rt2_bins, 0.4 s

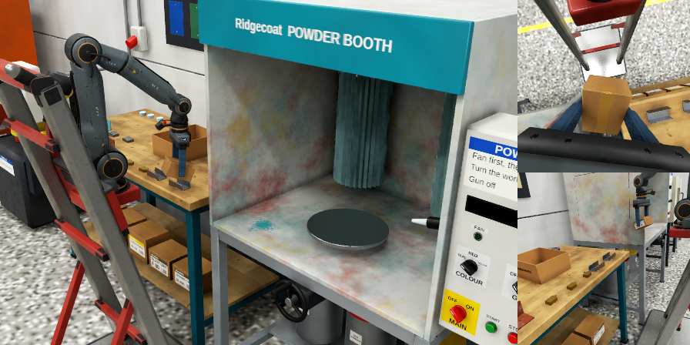R 318 -50 1055, -5 3 -100, 35 94 1, 80. Camera -923 -1823 1923, 64 67 -38, 72 -69 0

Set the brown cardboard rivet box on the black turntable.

0 83 64 131 129 132 111 116
